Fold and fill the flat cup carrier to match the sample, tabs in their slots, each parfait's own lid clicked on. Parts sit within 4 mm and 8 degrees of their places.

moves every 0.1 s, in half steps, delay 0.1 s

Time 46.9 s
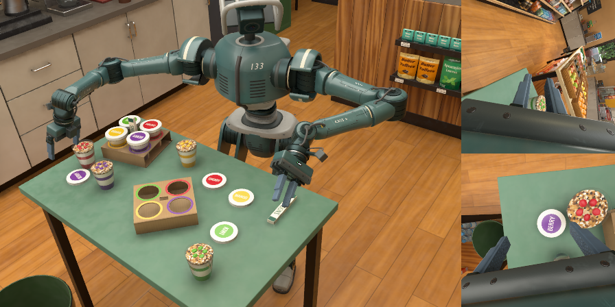C536 R340731585473596508551507585104e377687652 L522707476463542417427431498024e611681551

R512522510497536491500
R510532507497536491500
R508544506497536491500
R506552503499534493500
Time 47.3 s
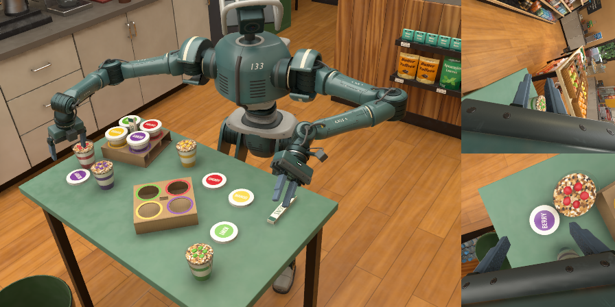C536 R343736587481597513572505569104e377689651 L522707476463542417427431498024e611681551

R504554502499534493500
R503552500499530493500
R503540500500522494500
R503528500499514496500
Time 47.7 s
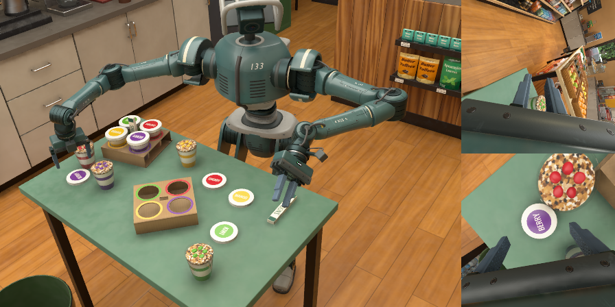C536 R344747588490598515587501549104e378693649 L522707476463542417427431498024e611681551

R501512499499508499500
hold
hold
R499500501
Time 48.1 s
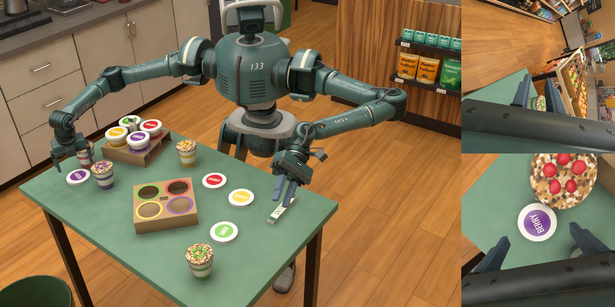C536 R344750588493598516591500542104e378694648 L522707476463542417427431498024e611681551

R499504501
R497518506
R494534511
R493550515
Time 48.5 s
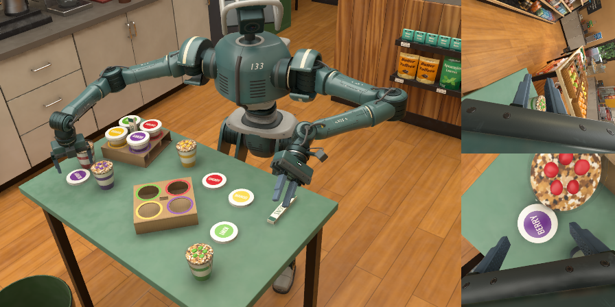C536 R344753589493598516591500542104e378694648 L522707476463542417427431498024e611681551

R494558511
R497550506
R499536501
R500518500
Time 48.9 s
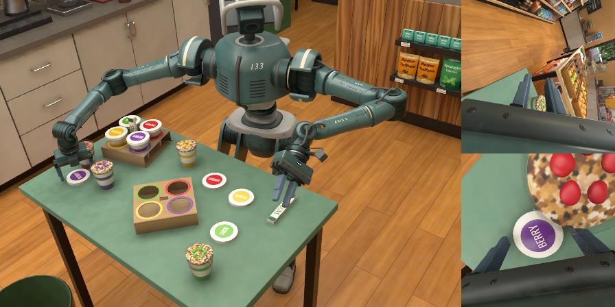C536 R343764591493598516591500542104e379698649 L522707476463542417427431498024e611681551

hold
R500498500
R500498500500500500480
hold
hold
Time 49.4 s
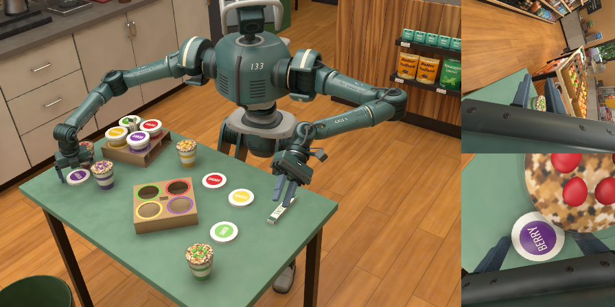C536 R343765591493598516591500542101e379699649 L522707476463542417427431498024e611681551

hold
hold
hold
R500482500
R500460500500498500500
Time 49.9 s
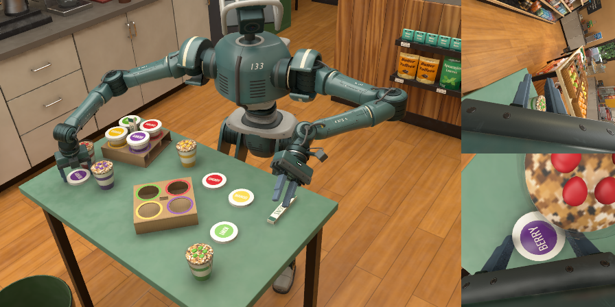C536 R343765591493598516591500542086e379699649 L522707476463542417427431498024e611681551

R500430500500490500500
R500410500500482500500
R500400500500472500500
R503402500500466500500e495464513
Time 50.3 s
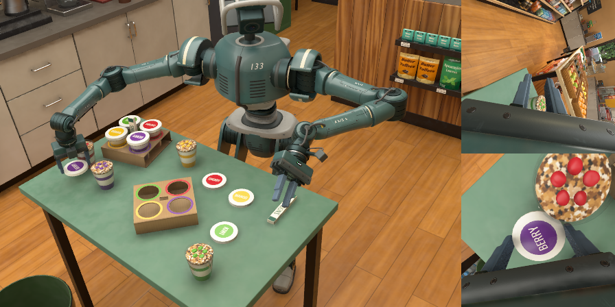C536 R343751590492599515587500549086e378694651 L522707476463542417427431498024e611681551

R511418500500462500500
R518438499500462500500
R526462498501462499500
R528478498501462499500
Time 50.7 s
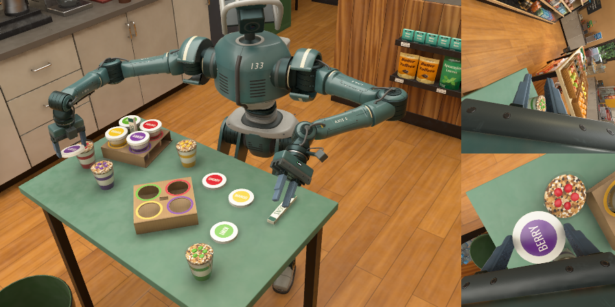C536 R345734590488599512571500570086e377688654 L522707476463542417427431498024e611681551

R531492498500462500500
R535498497500462500500
R537500498500462500500
R538500497500462500500
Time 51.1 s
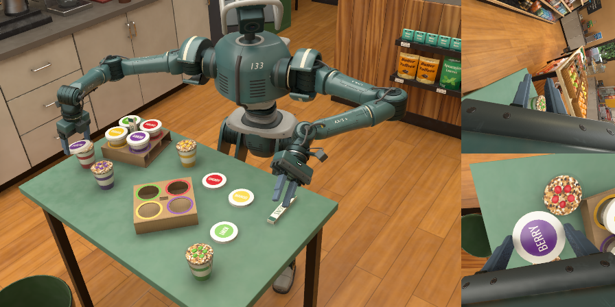C536 R351731590485598508548500587086e377687657 L522707476463542417427431498024e611681551

R535500497500462500500
R535500497500462500500
R537502498500462500500
R537502498500464500500
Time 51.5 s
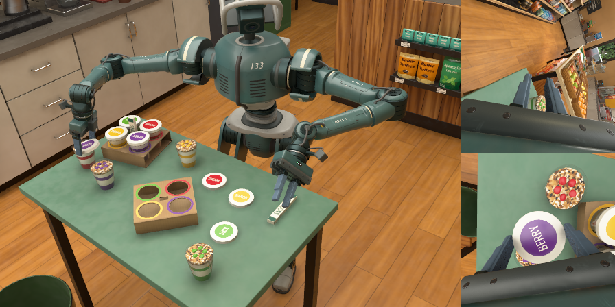C536 R359731589483598504521500598086e377687661 L522707476463542417427431498024e611681551

R537502495501462499500
R537504495501462499500
R537506498500462500500
R537506498499462499500
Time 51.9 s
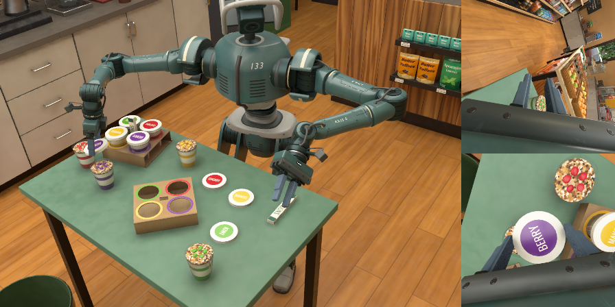C536 R367731588483598499493500600086e377687663 L522707475463542417427431498024e611681551

R538506497499462499500
R538506497500462500500
R537506498500462500500
R537508498500464500500
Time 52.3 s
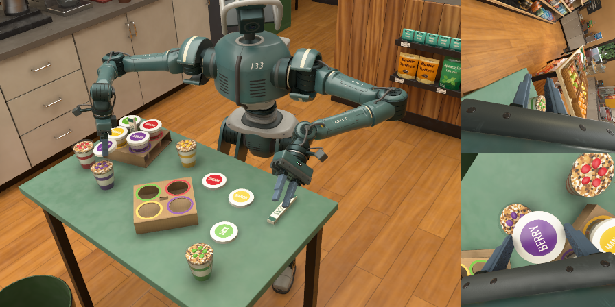C536 R376733588484598494465500594086e378687666 L522707476463542417427431498024e611681551

R535508497500464500500
R534506498500466500500
R526504498500474500500
R517504498501484499500
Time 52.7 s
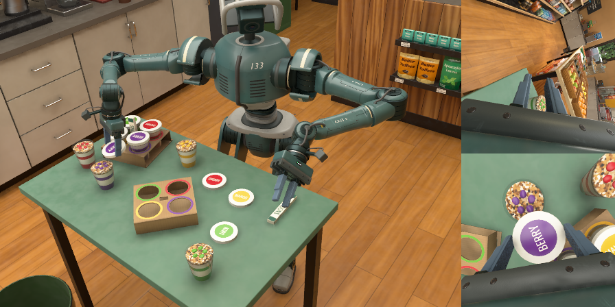C536 R383734587486598490442500581086e378687667 L522707476463542417427431498024e611681551

hold
R503500500500498500500
hold
hold
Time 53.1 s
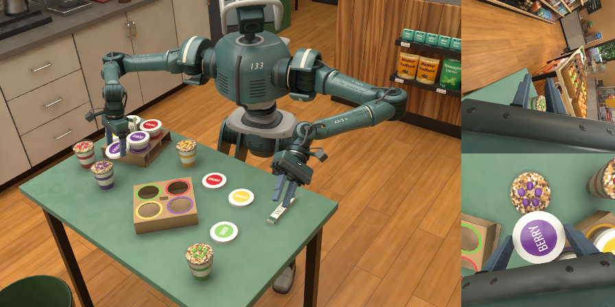C536 R385735587487599489436500577086e378688666 L522707475463542417427431498024e611681551

R493502496496500504500
R485504487493500510500
R476508478488500517500
R470510471484500521500
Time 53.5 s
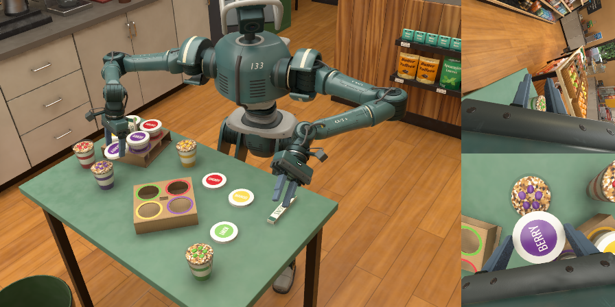C536 R384735586484598486436500577086e378688667 L522707476463542417427431498024e611681551

R464510468480500525500
R463510469480500525500
R469508474483500522500
R476506481487500515500
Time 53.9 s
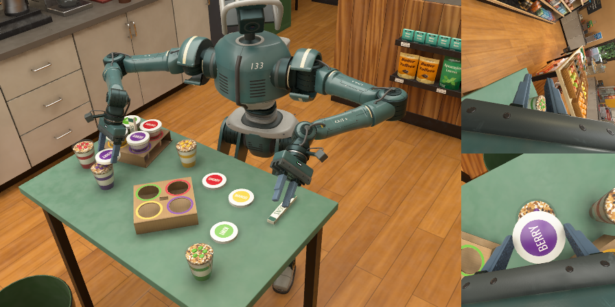C536 R377737580468591474436499577086e378689667 L522707476463542417427431498024e611681551

R483508485493500510500e499496499
R488514490
R492514491501500499500
R494512494503500494500
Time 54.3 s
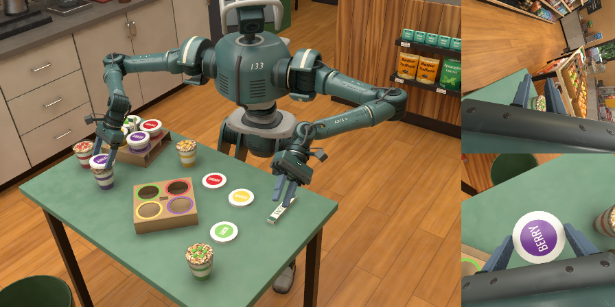C536 R373739576460586468436499577086e378689667 L522707476463542417427431498024e611681551

R493510496506500492500
R494510497510500488500
R497510497512500486500
R499508499512500486500
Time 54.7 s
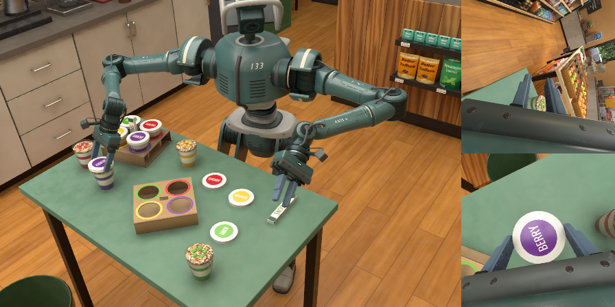C536 R371742575466590472436499577086e378690664 L522707476463542417427431498024e611681551

R500504500
hold
hold
R500502500500500500510
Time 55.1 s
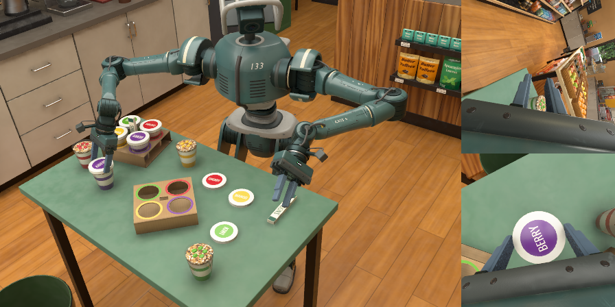C536 R371743575471593477436499577086e377690662 L522707476463542417427431498024e611681551

hold
hold
hold
R500496500
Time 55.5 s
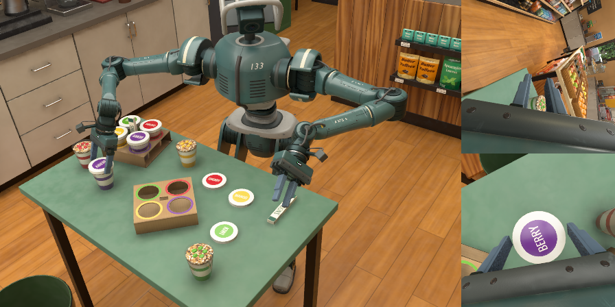C536 R371743575471593477436499577096e377690662 L522707476463542417427431498024e611681551

R497482497
R493468496
R494474497
R499490499
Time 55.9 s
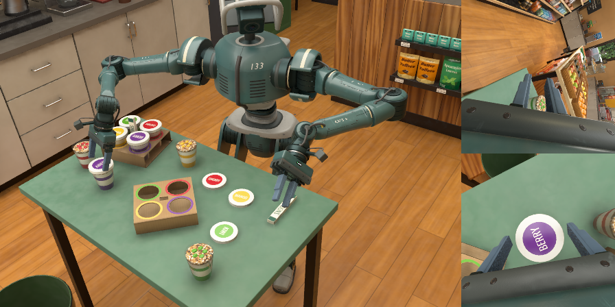C536 R370739574471593477436499577096e377689662 L522707476463542417427431498024e611681551

hold
R500500500500500500468
R500500500
hold
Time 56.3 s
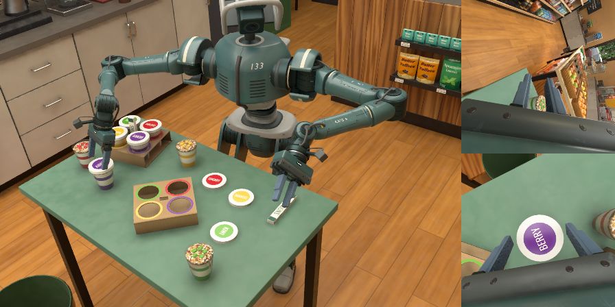C536 R370738574471593477436499577087e377689661 L522707476463542417427431498024e611681551

hold
hold
hold
R500502500
R500508500
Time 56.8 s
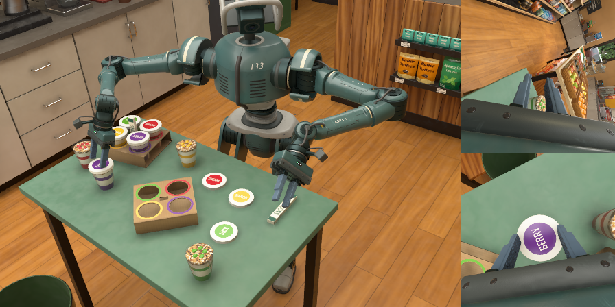C536 R370738574471593477436499577064e377689661 L522707476463542417427431498024e611681551

R500512500
R500516500
R500516500
R499518501
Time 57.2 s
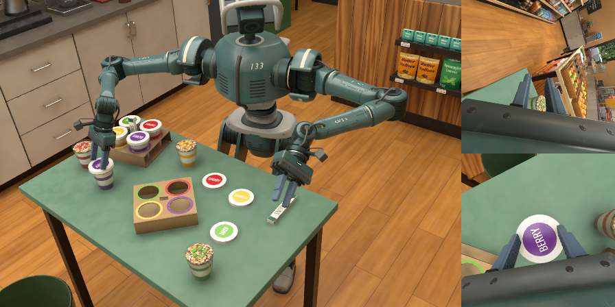C536 R370740574471593477436499577064e377690661 L522707476463542417427431498024e611681551

R500522500
hold
hold
R499526501
R499530501
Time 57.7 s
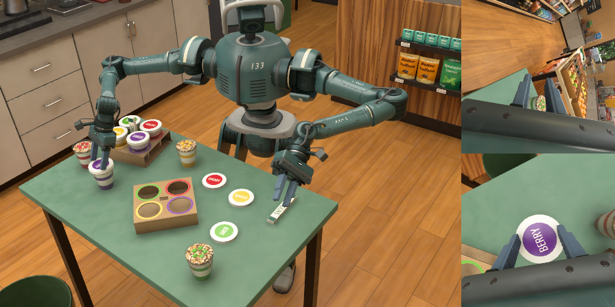C536 R370740574471593476436500577064e377690662 L522707476463541417427431498024e611681551

hold
hold
hold
hold
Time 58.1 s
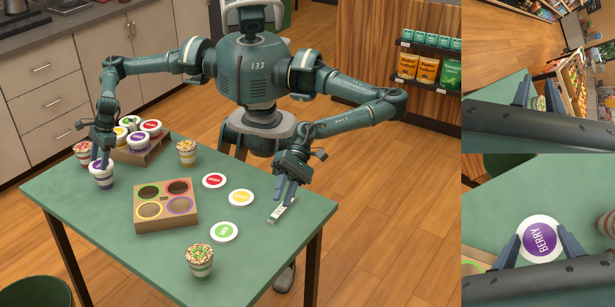C536 R370740574471592476436500577064e377690662 L522707476463541417427431498024e611681551

R500506500
R500488500504500499536
R500484500
hold
hold
